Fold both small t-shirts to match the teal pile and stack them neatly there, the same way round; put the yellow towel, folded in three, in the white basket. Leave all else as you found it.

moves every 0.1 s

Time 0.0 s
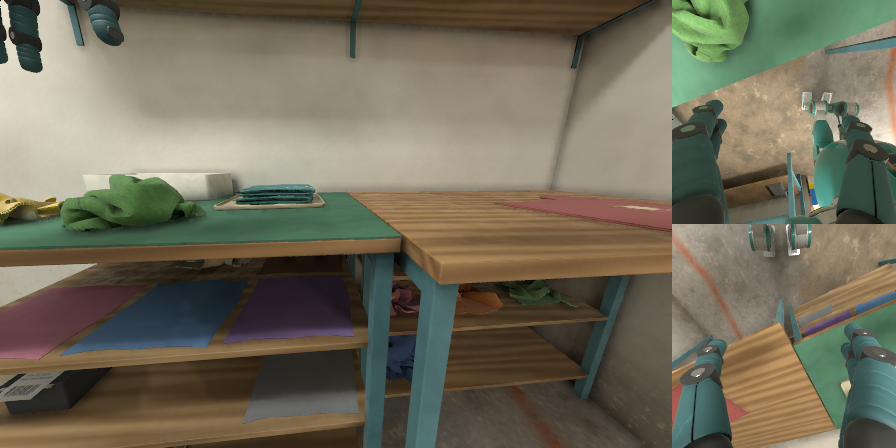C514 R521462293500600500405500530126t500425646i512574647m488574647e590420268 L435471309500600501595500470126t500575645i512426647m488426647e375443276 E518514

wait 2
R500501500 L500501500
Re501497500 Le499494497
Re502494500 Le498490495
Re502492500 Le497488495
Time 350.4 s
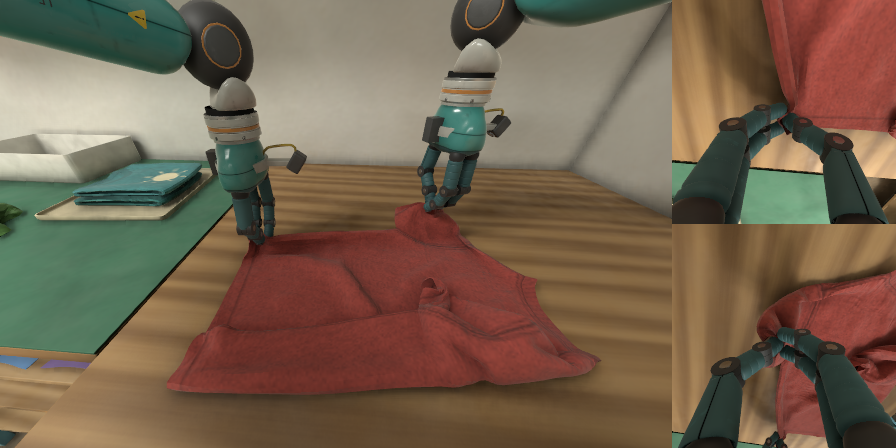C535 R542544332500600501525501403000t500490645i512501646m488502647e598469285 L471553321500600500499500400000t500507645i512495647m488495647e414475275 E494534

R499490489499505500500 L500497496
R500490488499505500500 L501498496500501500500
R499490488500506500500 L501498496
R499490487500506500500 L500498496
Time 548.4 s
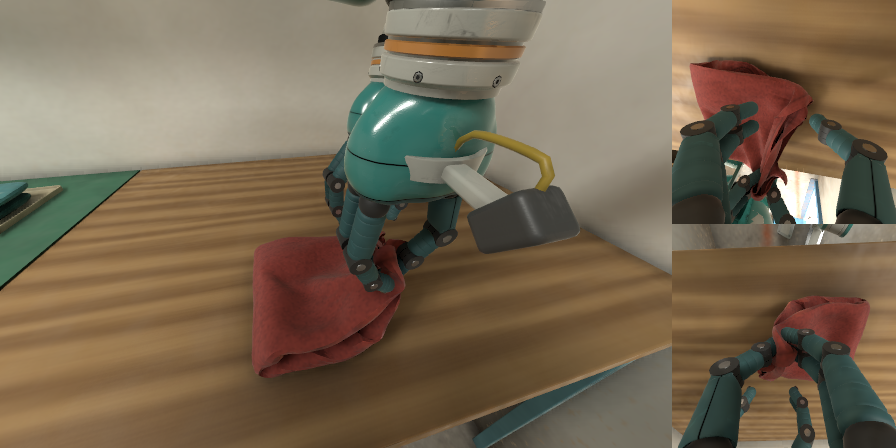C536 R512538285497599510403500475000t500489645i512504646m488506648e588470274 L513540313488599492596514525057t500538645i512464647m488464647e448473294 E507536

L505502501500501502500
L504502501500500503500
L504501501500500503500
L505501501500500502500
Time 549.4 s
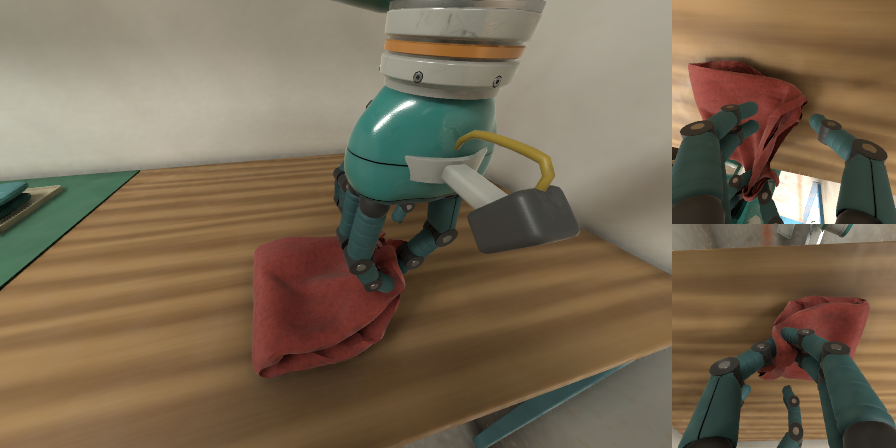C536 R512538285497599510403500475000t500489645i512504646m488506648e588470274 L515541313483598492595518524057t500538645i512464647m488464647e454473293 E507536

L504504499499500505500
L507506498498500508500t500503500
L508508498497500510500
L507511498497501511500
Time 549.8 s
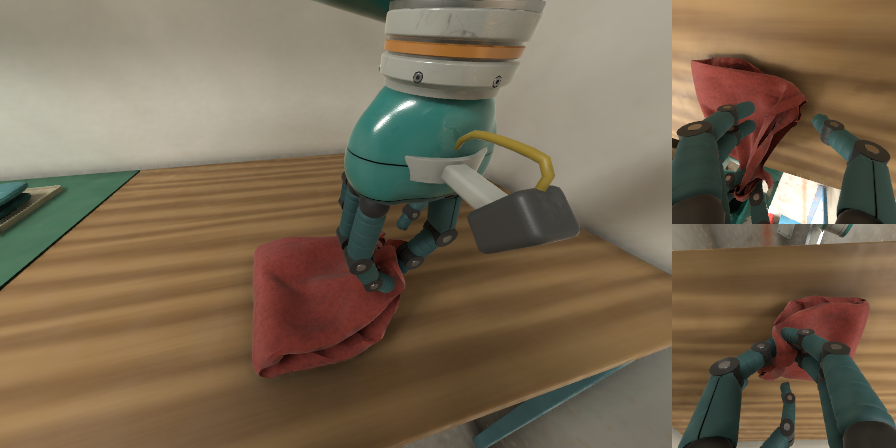C536 R512538285497599510403500475000t500489645i512504646m488506648e588470274 L517543313473596489593529524064t500541645i512460647m488460647e465474290 E507536

L505513498498501512500
L502515499498500511500
L500516499498500509500
L499514499499500507500
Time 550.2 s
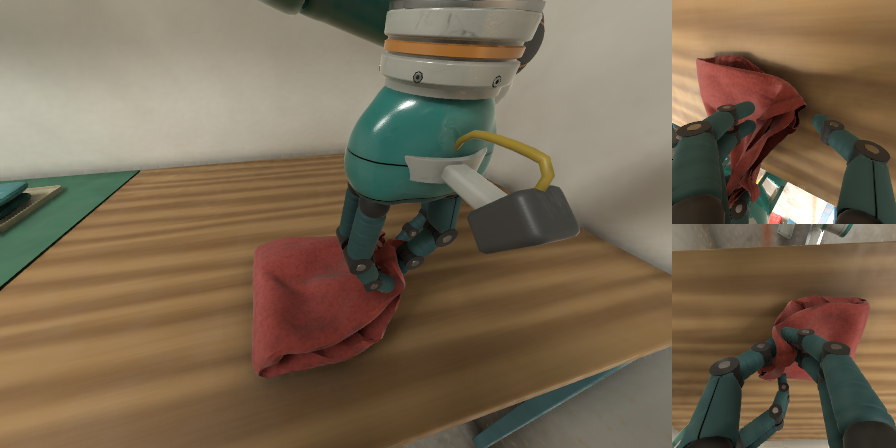C536 R512538285497599510403500475000t500489645i512504646m488506648e588470274 L518549312458590486587544522064t500541645i512460647m488460647e480479283 E507536

L499509499499500505500
L495503499
L492501498
L488501497
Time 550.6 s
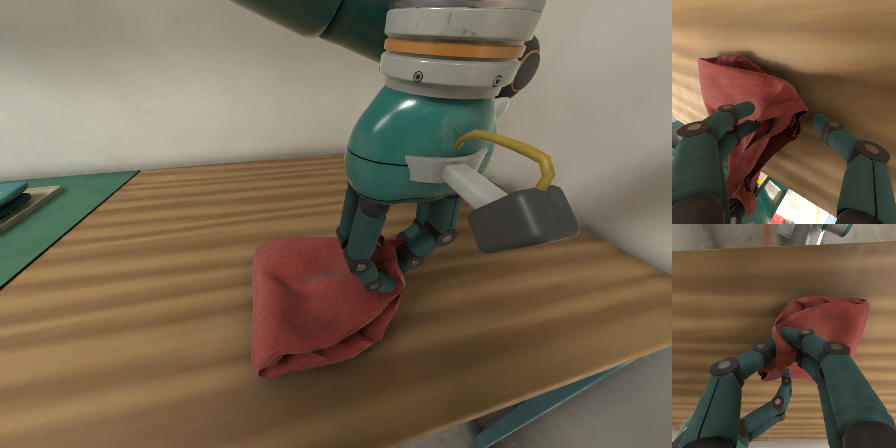C536 R512538285497599510403500475000t500489645i512504646m488506648e588470275 L516552311454588485585548521064t500541645i512460647m488460647e481481281 E507536

L486501496
L485500496
L486500496
L488500496
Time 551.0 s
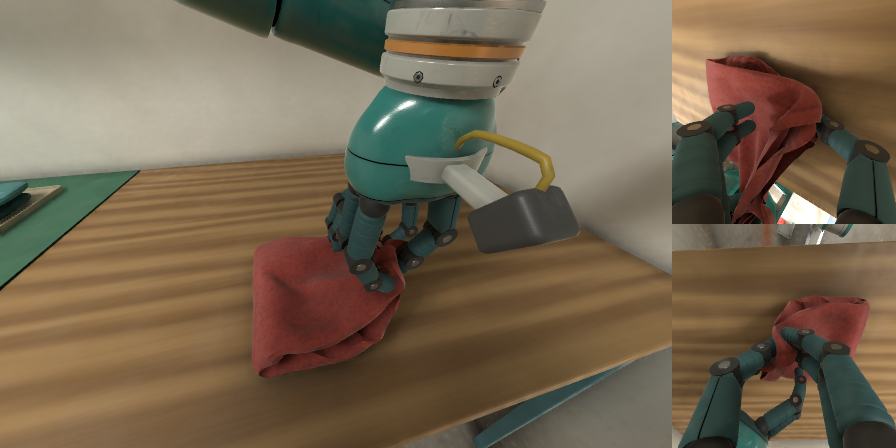C536 R512538285497599510403500475000t500489645i512504646m488506648e588470274 L510552310455588485585548521064t500541645i512460647m488460647e471480287 E507536

L491500497
L495500499
hold
hold
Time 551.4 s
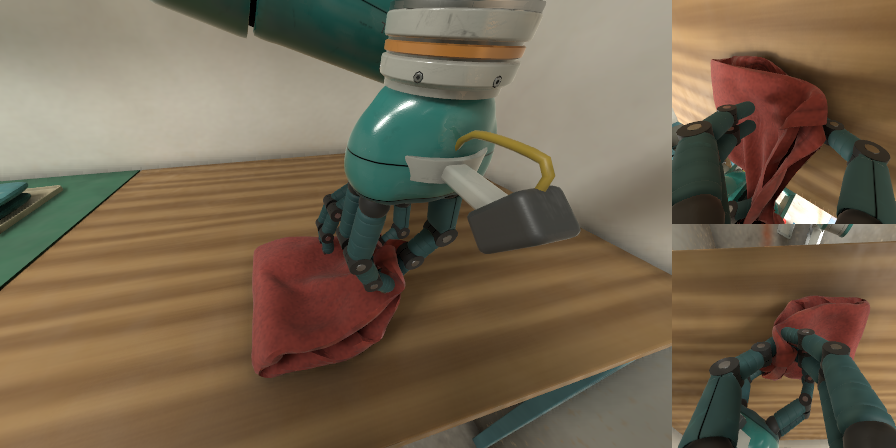C536 R512538285497599510403500475000t500489645i512504646m488506648e588470274 L507552309455588485585548522064t500541645i512460647m488460647e468480288 E507536

hold
L500498500499500499500t500497500i500503500m500503500
L501496501t500495500i500505500m500505500
L501496501499500498500
L501496500500500498500t500495500i500505500m500505500
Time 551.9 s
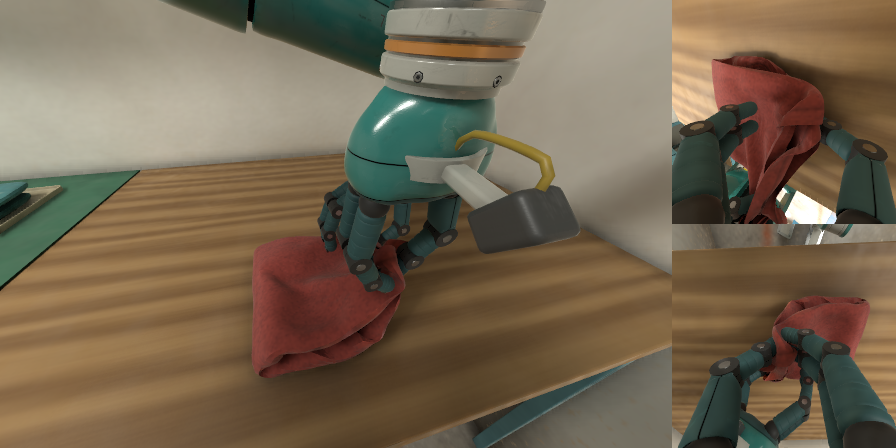C536 R512538285497599510403500475000t500489645i512504646m488506648e588470274 L508551309456588484586546521057t500537645i512464647m488464647e467479288 E507536

L500497500t500495500i500505500m500505500
L500497500501500498500t500495500i500505500m500505500
L501497500t500495500i500505500m500505500
L501497501500500498500t500495500i500505500m500505500
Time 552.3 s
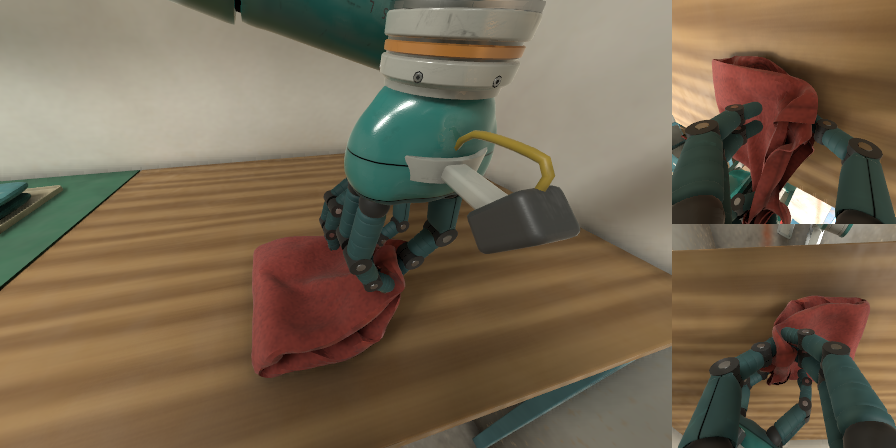C536 R512538285497599510403500475000t500489645i512504646m488506648e588470274 L508549309458590485587544521046t500532645i512469647m488469647e465478289 E507536

L501498500500500498500t500495500i500505500m500505500
L500498500t500495500i500505500m500505500
L501498500500500499500t500495500i500505500m500505500
L501498501500500498500t500495500i500505500m500505500
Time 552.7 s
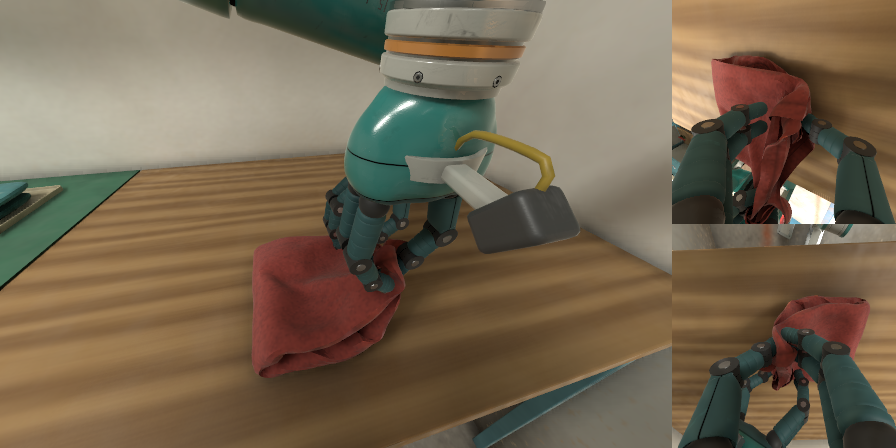C536 R512538285497599510403500475000t500489645i512504646m488506648e588470274 L508549309460591485588542521035t500526645i512475647m488475647e464477290 E507536

L501498501501500498500t500495500i500505500m500505500
L500498500501500498500t500495500i500505500m500505500
L500497500t500495500i500505500m500505500
L501498500500500498500t500495500i500505500m500505500
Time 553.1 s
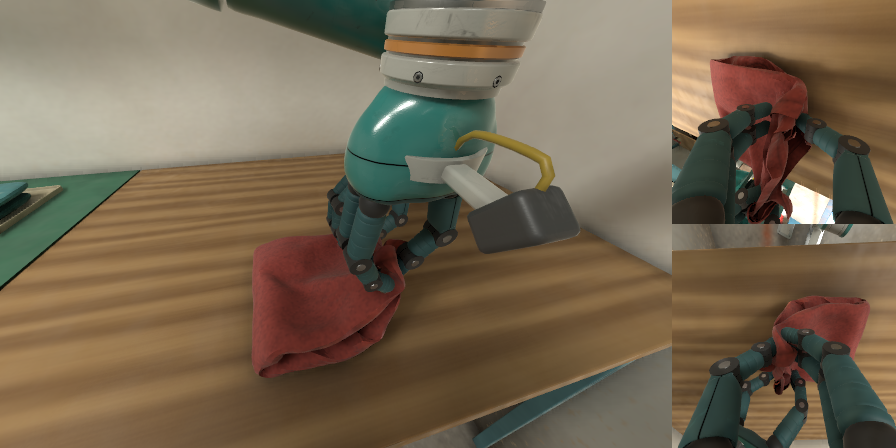C536 R512538285497599510403500475000t500489645i512504646m488506648e588470274 L508548310463592486589539522023t500520645i512480647m488480647e462477291 E507536

L501498500t500495500i500505500m500505500
L501498500500499498500t500495500i500505500m500505500
L501498501t500495500i500505500m500505500
L501498501501500498500t500495500i500506500m500505500
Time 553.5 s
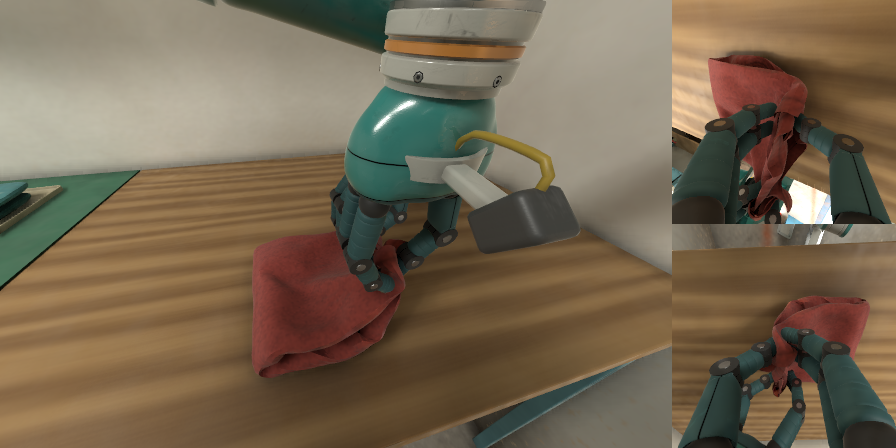C536 R512538285497599510403500475000t500489645i512504646m488506648e588470274 L509547310465593486590537523013t500515646i512485647m488486647e461476291 E507536

L501498500t500495500i500506500m500505500
L500497500500500498500t500494500i500506500m500506500
L500497500500500498500t500494499i500506499m500506499
L499498500t500493499i500507499m500507499
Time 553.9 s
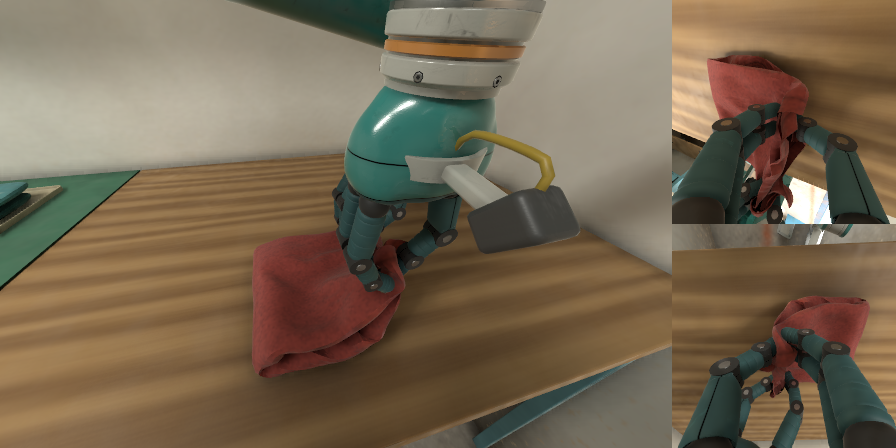C536 R512538285497599510403500475000t500489645i512504646m488506648e588470274 L509546310468594486591534523005t500512647i512490648m488490647e459475292 E507536

L499499500t500497499i500508499m500507499
hold
Li500503498m500508499
Lm500508499
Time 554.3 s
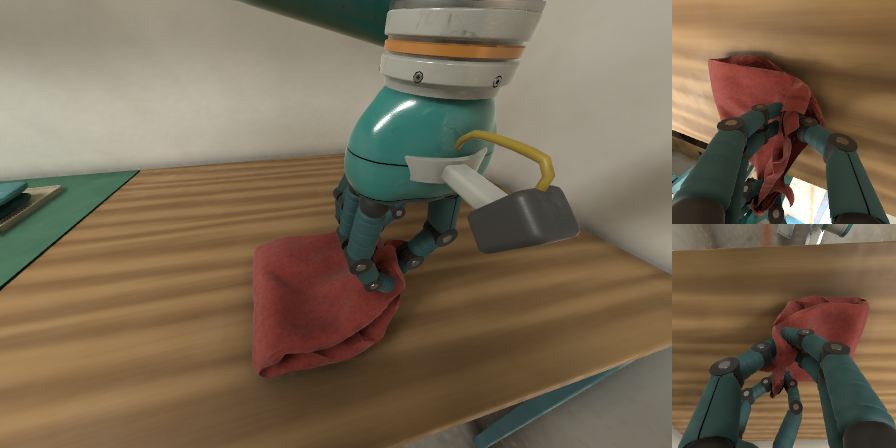C536 R512538285497599510403500475000t500489645i512504646m488506648e588470274 L509545310468594487591534523005t500514648i512492648m488493648e459475292 E507536

Lt500485493i500511495m500510495
Lt500475487i500520491m500517490
Lt500468481i500526487m500522486
Lt500469482
hold
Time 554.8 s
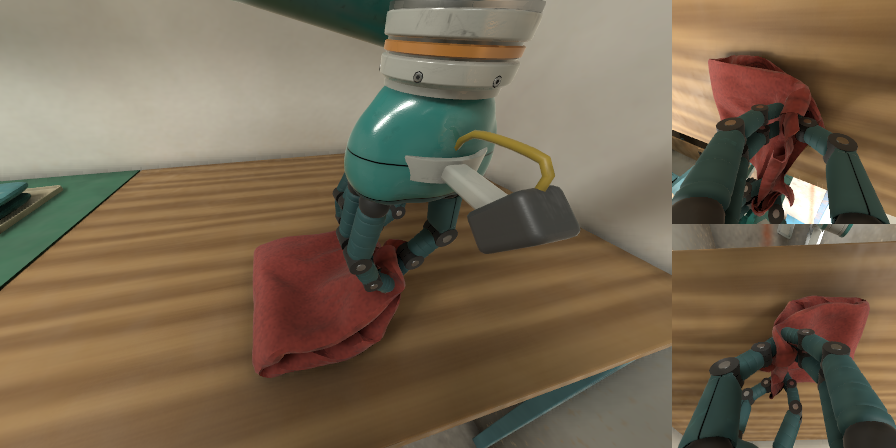C536 R512538285497599510403500475000t500489645i512504646m488506648e588470274 L509545310468594487591534523001t500512646i512493647m488494647e459475292 E507536

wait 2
Lm500521488
hold
L500498500500500498500
L499496500501500497500
R499499500501500500500 L497494500501500496500
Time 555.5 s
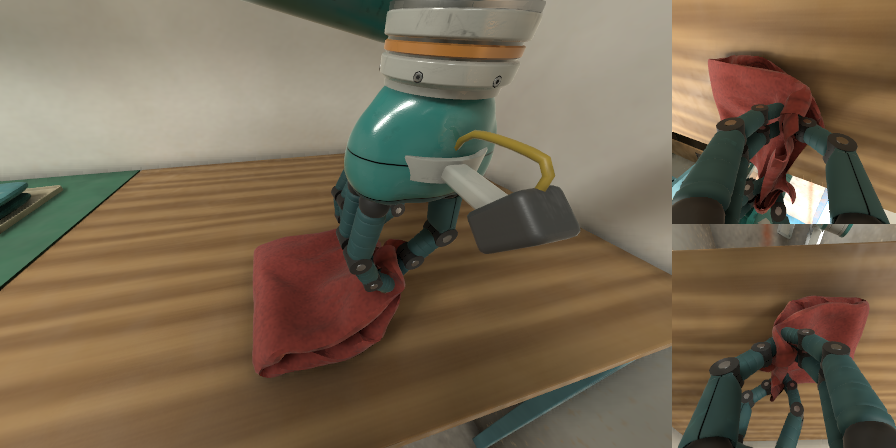C536 R512538285497599510403500475000t500489645i512504646m488506648e588470274 L509544310471595488592531523001t500511646i512493647m488495647e457475292 E507536

R499498500 L496492500501500494500
R499497500 L495489500501500492500
R499497499 L494487500501499491500
R499496499501500500500 L494487499501499490500
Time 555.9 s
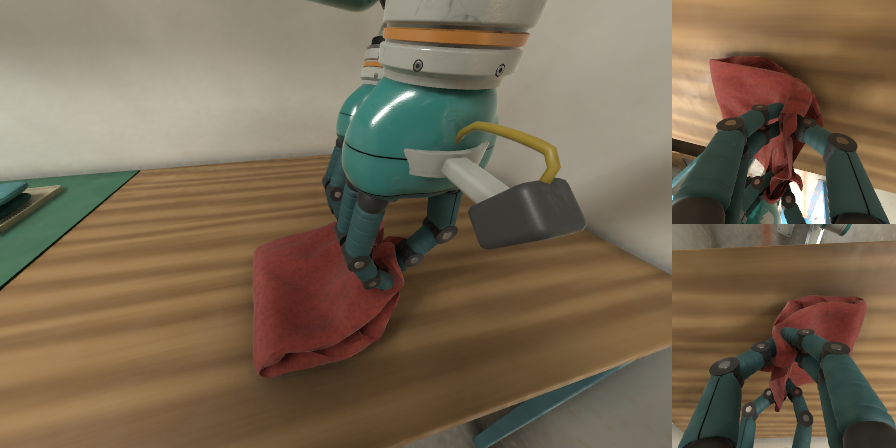C536 R512536285497599511403500475000t500489645i512504646m488506648e588469275 L507540310483598489595520524000t500511646i512493647m488495646e448473294 E507536

R498495499 L493487499501500491500
R497494500 L493487499501500493500
R496494500 L493487499501500495500
R496493499 L492488499501500496500
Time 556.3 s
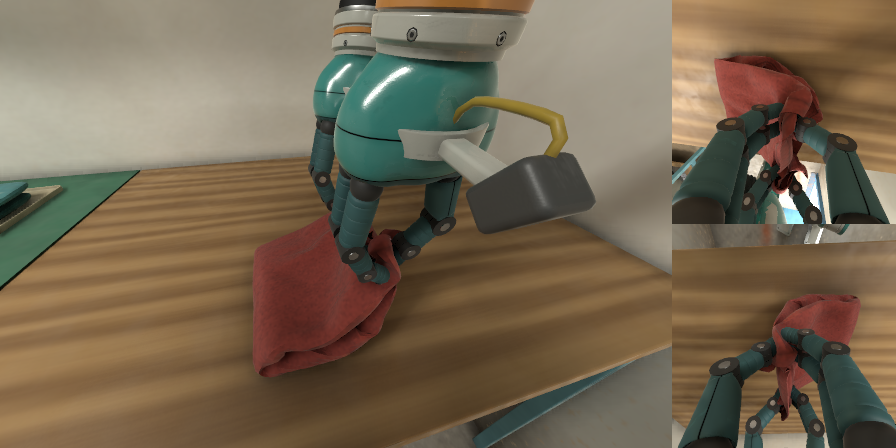C536 R511534285497599512403500475000t500489645i512504646m488506648e587468275 L504534309492599491597510524000t500511646i512493647m488495646e437470295 E507536

R494491498 L492488499501500496500
R493490498 L492488499501500496500
R492489498 L491488499501500496500
R492490499 L491490498500499496500
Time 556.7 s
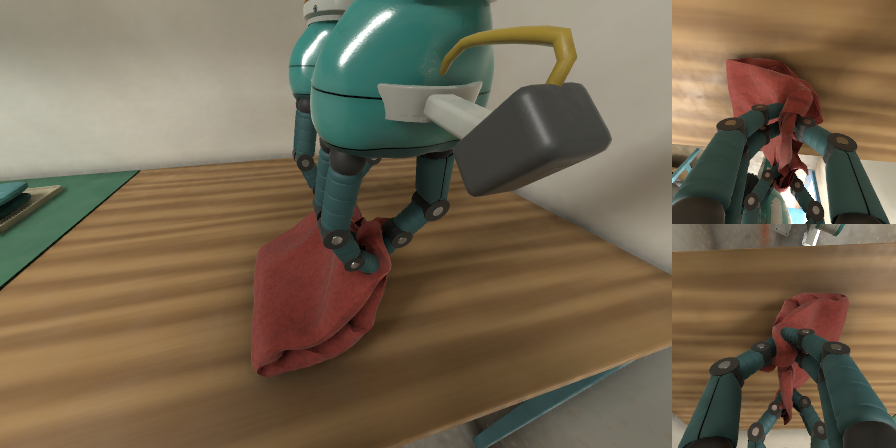C536 R507529284497599512403500475000t500489645i512504646m488506648e584466276 L500529309498600493597503525000t500511646i512493647m488495646e430468294 E507536

R493491499 L493491498500499497500
R494492499 L495493499501500497500
R495494499 L496495500
R497496499 L497497499
